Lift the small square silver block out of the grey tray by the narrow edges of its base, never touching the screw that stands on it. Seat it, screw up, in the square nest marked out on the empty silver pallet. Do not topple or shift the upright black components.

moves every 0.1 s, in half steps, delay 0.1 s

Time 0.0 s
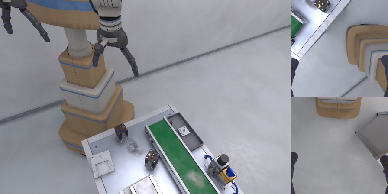C549 R405588394500600500596500470126t500426646i500574647e357508416 L481602369500600500405500530126t500575646i500426647e529516386

R498498503 L498496503
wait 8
L503500502500498500500t500499500i500501500
L522508496497486501500t500488500i500512500
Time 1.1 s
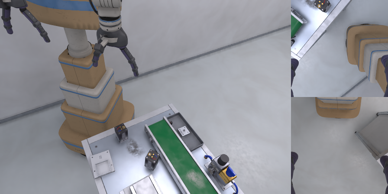C549 R405588394500600500596500470126t500426646i500574647e357508416 L481602369500600500404500530126t500575646i500426647e529516386

L539516488494472501500
L548520486493464500500t500490500i500511500
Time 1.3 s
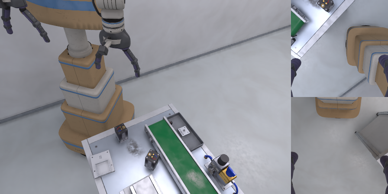C549 R405588394500600500595500470126t500426646i500574647e357508416 L484604368500600499403500523117t500567647i500433647e530517387

L547518488494462498500t500493500i500511500
L542516487494462498500t500494500i500511500
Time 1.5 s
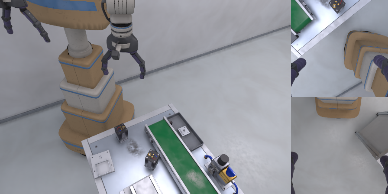C549 R405588394500600500595500470126t500426646i500574647e357508416 L490606366500600497400500509106t500562646i500439647e535521389

L541516489494462498500t500495500i500511500
L538516489493462500500t500494499i500511499
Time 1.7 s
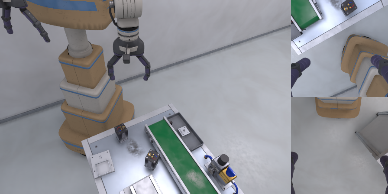C549 R405588394500600500595500470126t500426646i500574647e357508416 L494608365500600495400500495094t500557646i500447647e538524391

L538514489493462500500t500493500i500511495
L537514491492462497500t500492500i500512490
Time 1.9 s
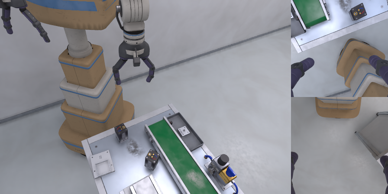C549 R405588394500600500595500470126t500426646i500574647e357508416 L499610363501600493402500481083t500553646i500454646e541527393

L534512492493462496500t500492499i500512485
L533512490493460496500t500492496i500504493e506506506
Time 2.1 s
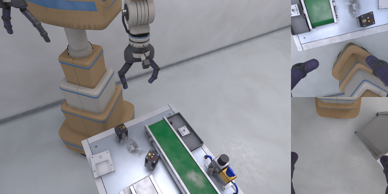C549 R405588394500600500595500470126t500426646i500574647e357508416 L502612362502600492404500471073t500550646i500460642e543529394

L533512490495460497500t500492493i500503494
L533512490495462497500t500492490
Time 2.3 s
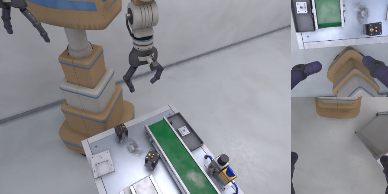C549 R405588394500600500595500470126t500426646i500574647e357508416 L506614360505599490411500454060t500543644i500466634e544530395

L533512490493462496500t500495493i500502497
L532512492493462496500t500497495
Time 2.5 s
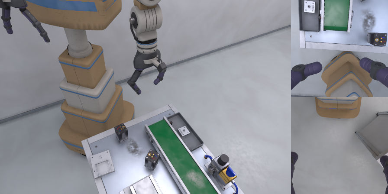C549 R405588394500600500595500470126t500426646i500574647e357508416 L510615359508599489419500442053t500537637i500468632e544532396

L532510492493462496500t500498496
L532510492496462495500t500497496
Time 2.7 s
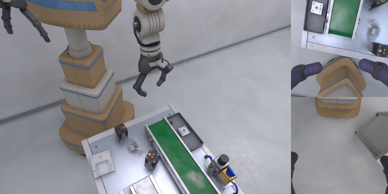C549 R405588394500600500595500470126t500426646i500574647e357508416 L514617358511599489428500431051t500536635i500468631e545533396

L532512492496462495500t500497500i500502499
L533512490496462495500t500497502i500506498
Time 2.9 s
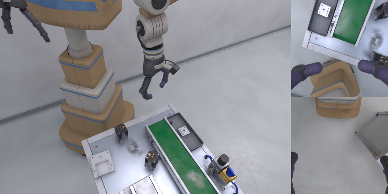C549 R405588394500600500595500470126t500426646i500574647e357508416 L517618357514598489438500421049t500534632i500468631e545534396

L533512490494462494500t500499498i500499500
L530512491497462493500t500500497i500498501
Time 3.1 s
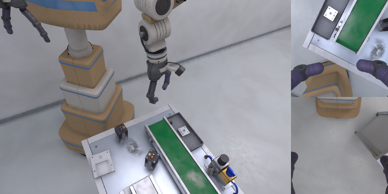C549 R405588394500600500595500470126t500426646i500574647e357508416 L521620356517598490450500413044t500532634i500471629e545534396

L532512492497462493500e487494484
L533512490497462493500
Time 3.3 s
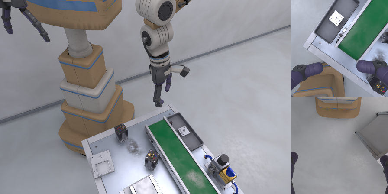C549 R405588394500600500595500470126t500426646i500574647e357508416 L525622354521598492463501407047t500532631i500469630e544535395

L534512492497462493500
L534512492497462493500
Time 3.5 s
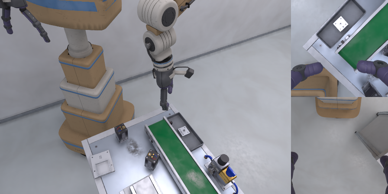C549 R405588394500600500595500470126t500426646i500574647e357508416 L529624353524597495477500403048t500533631i500469631e543534393

L535512490497462493500
L535516490499462494500
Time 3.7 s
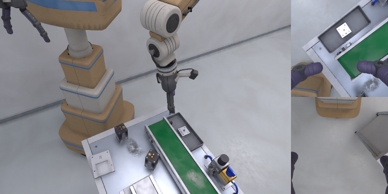C549 R405588394500600500595500470126t500426646i500574647e357508416 L533625352526596498491500400048t500533631i500469631e542534392

L535518490499462494500
L537520488500462493500
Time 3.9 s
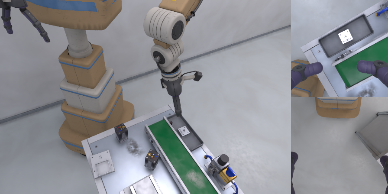C549 R405588394500600500595500470126t500426646i500574647e357508416 L537628351528596502505500400048t500533631i500469631e540535390

L538524489500462493500
L539530488500462493500
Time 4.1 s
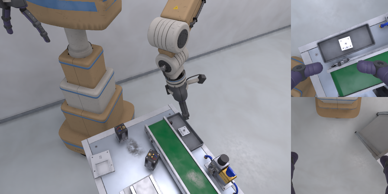C549 R405588394500600500595500470126t500426646i500574647e357508416 L541630349530595506519501402048t500533631i500469631e538536387

L538538489499464494500
Re506500499 L533548490501474496500e474546473
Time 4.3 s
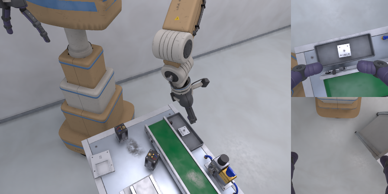C549 R405588394500600500595500470126t500426646i500574647e357508416 L545634348531594511533500406048t500533631i500469631e535538384

L526552493499488497500e482556481
L516550498e486548488
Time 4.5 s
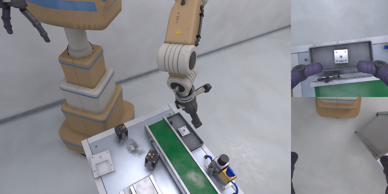C549 R405588394500600500595500470126t500426646i500574647e357508416 L549640347531594515541501409048t500533631i500469631e532542381

L505538503498498499500e488534492
L498518503
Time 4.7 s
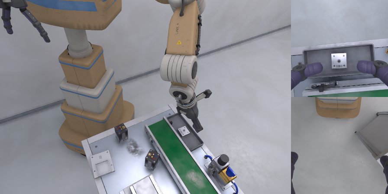C549 R405588394500600500595500470126t500426646i500574647e357508416 L550645346531594515542500409048t500533631i500469631e531547380

hold
hold
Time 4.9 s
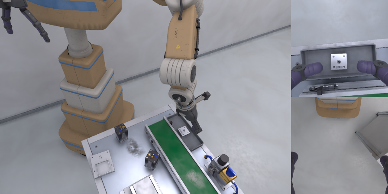C549 R405588394500600500596500470126t500426646i500574647e356508416 L550647346531594515542500409048t500533631i500469631e530549379

hold
hold
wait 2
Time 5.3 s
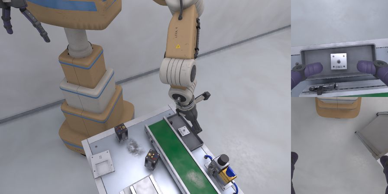C549 R405588394500600500595500470126t500426646i500574647e357508416 L550647346531594514542500409048t500533631i500469631e530549379

L497492505
hold
L498494506
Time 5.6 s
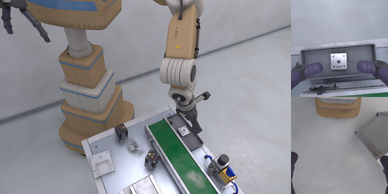C549 R405588394500600500595500470126t500426646i500574647e357508416 L550647346531594514542500409048t500533631i500469631e531549379

hold
hold
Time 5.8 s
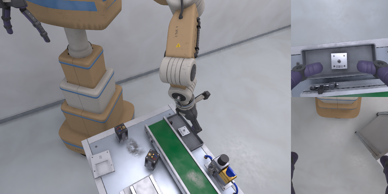C549 R405588394500600500595500470126t500426646i500574647e357508416 L550647346531594514542500409048t500533631i500469631e531549380

L498518503
L496540502
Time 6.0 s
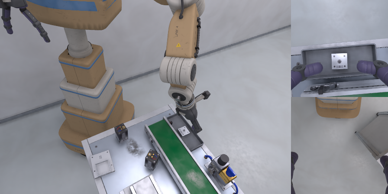C549 R405588394500600500595500470126t500426646i500574647e357508416 L550647347531594514542500409048t500533631i500469631e531549380

L493552503499502502500
L493554503
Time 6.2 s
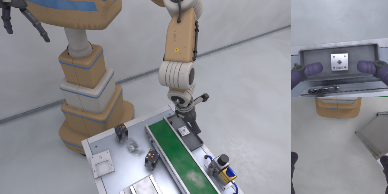C549 R405588394500600500595500470126t500426646i500574647e356508416 L550651346531594515542500409048t500533631i500468631e529552379

L496548502
L498536503
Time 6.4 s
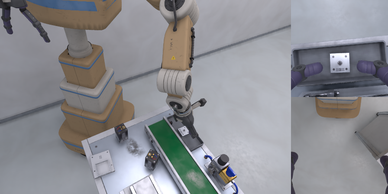C549 R405588394500600500595500470126t500426646i500574647e357508416 L549658346531594514542500409048t500533631i500468631e527556378

L498524503
L498516503
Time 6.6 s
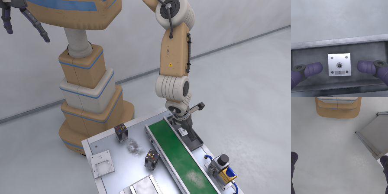C549 R405588394500600500595500470126t500426646i500574647e357508416 L549662346531594514542500409048t500533631i500468631e525559377

hold
L498498503500500500500
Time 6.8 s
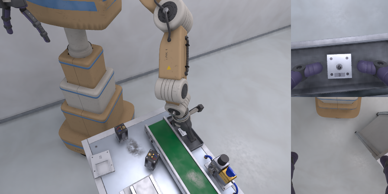C549 R405588394500600500595500470126t500426646i500574647e356508416 L549664346531594514541500409048t500533631i500468631e524561377

L498496503
hold
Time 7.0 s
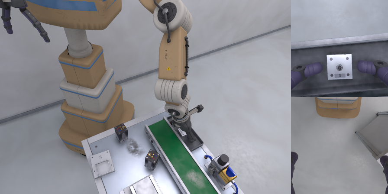C549 R405588394500600500595500470126t500426646i500574647e357508416 L549665346531594514542500409048t500533631i500468631e524561377

Lt500495500i500506500
Lt500489500i500512500
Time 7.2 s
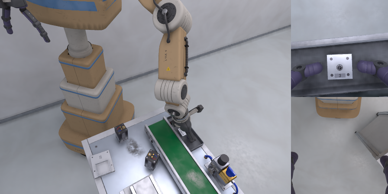C549 R405588394500600500595500470126t500426646i500574647e357508416 L549665346531594514541500409047t500533631i500469631e524561377

hold
Lt500495500i500505500
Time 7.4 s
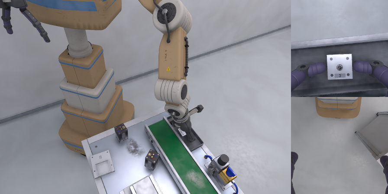C549 R405588394500600500595500470126t500426646i500574647e357508416 L549665346531594514541500409033t500525631i500476631e524561377

Lt500501499i500503499
Lt500499497i500506497
L498494503
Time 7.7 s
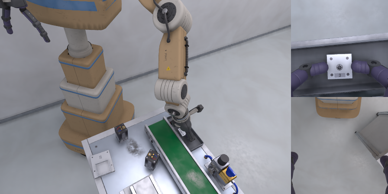C549 R405588394500600500595500470126t500426646i500574647e357508416 L549665346531594514542500409032t500525631i500477631e524561377

L497482505t500496498i500506498
L496466509t500495499i500506498
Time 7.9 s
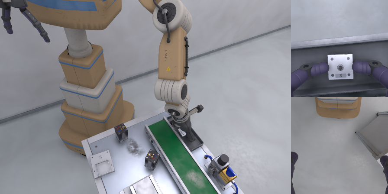C549 R405588394500600500595500470126t500426646i500574647e357508416 L549665346531594514541500409032t500526630i500478630e524561377

L494446516
L489428517500502500500i500507498
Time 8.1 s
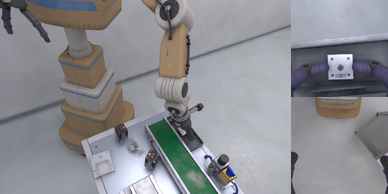C549 R405588394500600500595500470126t500426646i500574647e357508416 L549662347531594514541500409032t500526630i500477631e526558377

L480414516500514500500t500495498i500508497
L468408512501528498500t500494498i500510496
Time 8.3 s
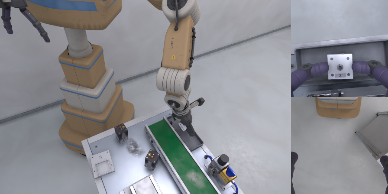C549 R405588394500600500595500470126t500426646i500574647e357508416 L548655348531594513541500409031t500525630i500477631e530553380

L451422498501536498500t500493497i500511495
L436446484503538499500t500492496i500512494
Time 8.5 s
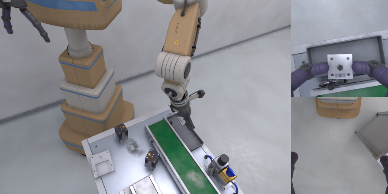C549 R405588394500600500595500470126t500426646i500574647e356508416 L545645349532594510532499405031t500525630i500477631e535547383

L428470474503538499500t500491496i500514494
L429486470502536501500i500513494
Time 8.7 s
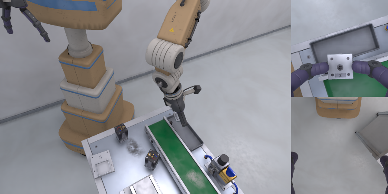C549 R405588394500600500595500470126t500426646i500574647e356508416 L539640347533594505518499402031t500525630i500477631e534544382

L433494467500536500500t500494498i500509496
L434496469500538500500t500495498i500508497
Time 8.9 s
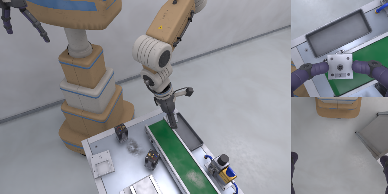C549 R405588393500600500595500470126t500426646i500574647e357508416 L531638344534594501504500400031t500525630i500477631e531543380

L435496471500538500500
L437496472500538500500
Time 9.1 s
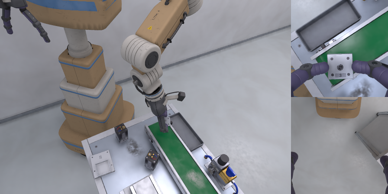C549 R405588394500600500595500470126t500426646i500574647e357508416 L524638340534594497490500400031t500525630i500477631e527543377

L438496471500538500500
L438496471499538502500
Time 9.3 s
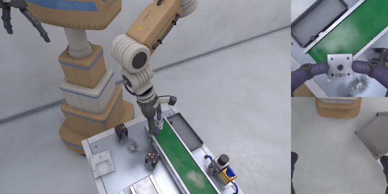C549 R405588394500600500595500470126t500426646i500574647e357508416 L518638336533594492477500403031t500525630i500477631e523543374

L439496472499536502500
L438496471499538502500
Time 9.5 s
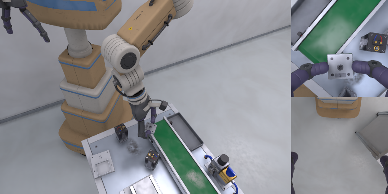C549 R405588394500600500595500470126t500426646i500574647e357508416 L511638333532594488463500407031t500525630i500477631e520543372

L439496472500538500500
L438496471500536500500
